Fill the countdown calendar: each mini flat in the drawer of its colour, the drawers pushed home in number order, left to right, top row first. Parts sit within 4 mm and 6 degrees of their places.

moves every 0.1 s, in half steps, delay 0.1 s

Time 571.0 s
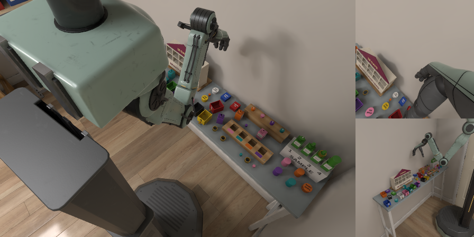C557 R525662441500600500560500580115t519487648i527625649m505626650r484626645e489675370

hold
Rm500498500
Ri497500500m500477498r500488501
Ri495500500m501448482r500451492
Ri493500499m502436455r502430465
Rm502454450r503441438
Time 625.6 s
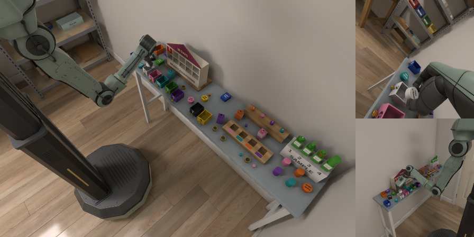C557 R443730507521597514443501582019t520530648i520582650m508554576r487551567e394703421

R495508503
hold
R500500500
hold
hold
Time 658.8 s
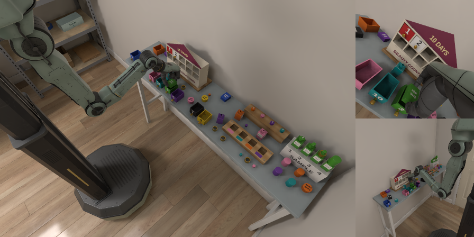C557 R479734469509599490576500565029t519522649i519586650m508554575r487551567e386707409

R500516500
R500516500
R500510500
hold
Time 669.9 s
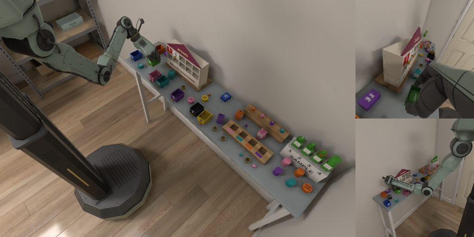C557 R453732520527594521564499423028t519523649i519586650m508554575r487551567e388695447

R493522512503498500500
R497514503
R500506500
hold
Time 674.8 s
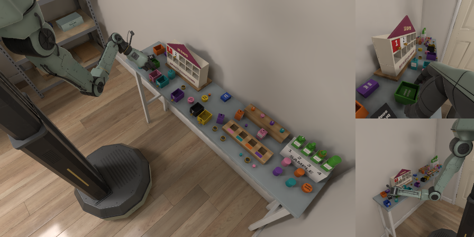C557 R445744516541585534565500424038t519516649i519596650m508552589r487548579e380702434

Ri500495500
Rt500504500i500494500
Rt500504500i500494500
Ri500494500
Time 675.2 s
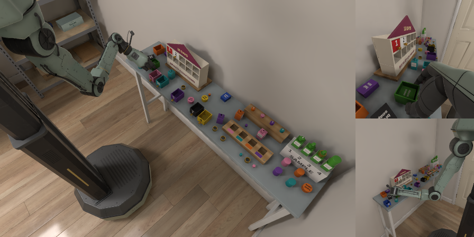C557 R445744516541585534565500424030t519522649i520590650m508552589r487548579e380702434

Rt500501500i500497499
Rt501507499i501491498m500500498r500500498
Rt502513498i502486497m500500496r500500496
Rt502516497i502485497
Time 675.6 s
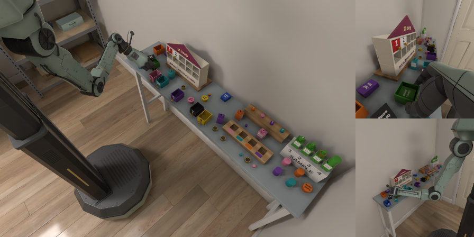C557 R445744516541585534565500424028t519522649i520587650m508552588r487548578e380702434

R500498500501500498500t501516497i502485497m500500496r500500496
R498496499503500497500m500500496r500500497
R498492499503500497500r500500497
R498484499m500500496r500501497
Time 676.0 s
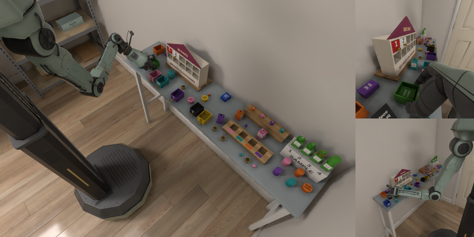C557 R445743516542584535565500424027t519524648i520587650m508552583r487548573e379702434

R505468494
R516452484m501500496r500501497
R532444467
R552446450501500498500m500501497r500501498
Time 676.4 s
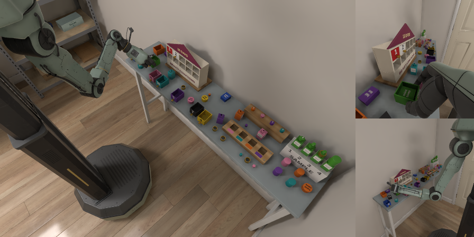C557 R447735514542584536565500424027t519524648i520587650m508552578r487549570e380702433

R563450436
R564456428m500502499r500502498
R564458428
R563460430
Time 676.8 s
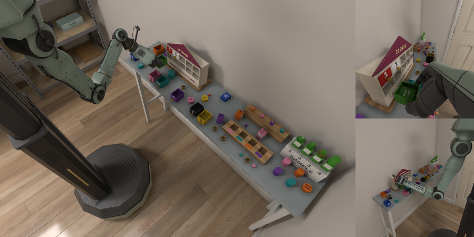C557 R460724500542583536565501424027t519524648i520587650m508554576r487551568e382704425

R563460436500502497500
R561464442
R557468453501502498500
R550474468
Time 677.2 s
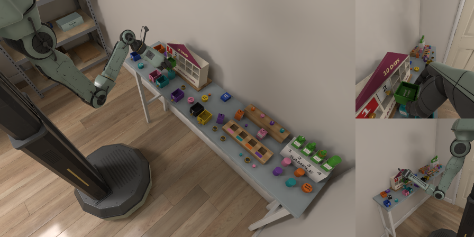C557 R474716486542583536565500424028t519524648i520587650m508554576r487552567e384705420

R540482483
R527492496
R513498503
hold
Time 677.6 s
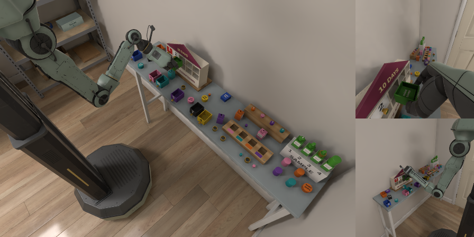C557 R482713483542583537565501424028t519524648i520587650m508554576r487552567e388705421

R500498500500500497500
hold
R500500500
hold
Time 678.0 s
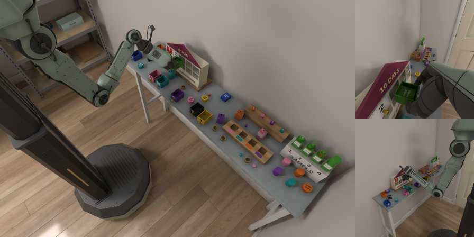C557 R482713483543582536565500424028t519524648i520587650m508554576r487552567e388705421

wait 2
R505500504502500501500
R509500508
R514498511
R515500513
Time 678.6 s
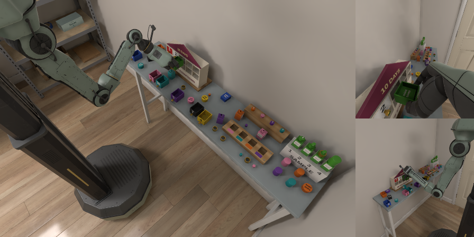C557 R483713484543582537565501424028t519524648i520587650m508554576r487552567e389704422

R512500510500500503500
R509498508
hold
hold
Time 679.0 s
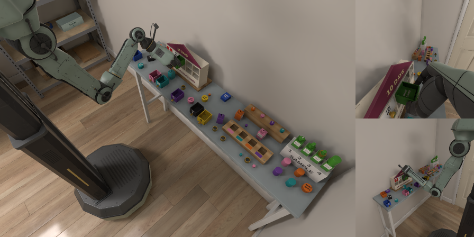C557 R486713487542583537564502424028t519524648i520587650m508554576r487552567e391703425

hold
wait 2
R502500501
R505500504
R509498508500498500500
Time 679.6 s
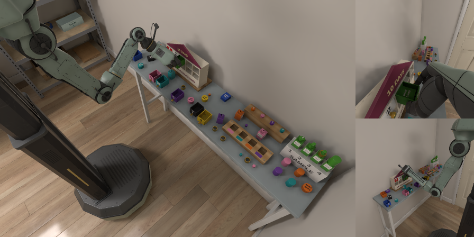C557 R486713487542583537564502424028t519524648i520587650m508554576r487552567e391703425

R512498510
R511498509
R508498506498500499500
hold
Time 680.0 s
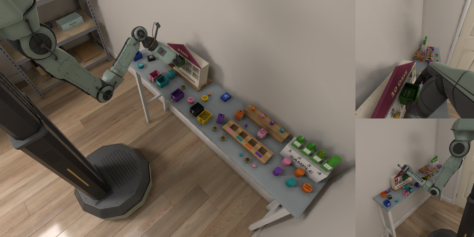C557 R488713489542583537565501424028t519524648i520587650m508554576r487552567e393702427

hold
hold
Rt501508499i501492499
Rt501500500i500499500
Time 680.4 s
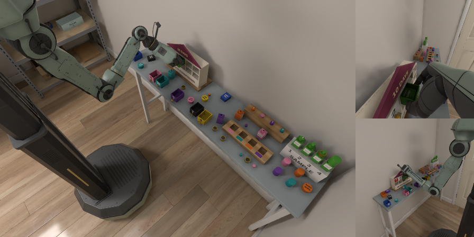C557 R489712489542583537565501424028t519524648i520587650m508554576r487552567e393702427

Rt500499500i500501500
hold
Rt500499500i500501500
Ri500501500
Rt500495500i500505500m500500501r500500501
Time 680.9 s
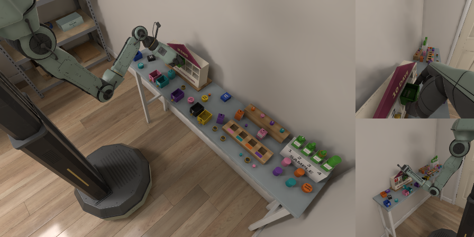C557 R489712489542583537565501424031t519521649i520589650m508554576r487552567e393702427

Rt500495500i500506500m500499506r500498506
Rt500496500m500498509r500497508
Rt500499500m500498509r500497508
Rm499500507r500499506
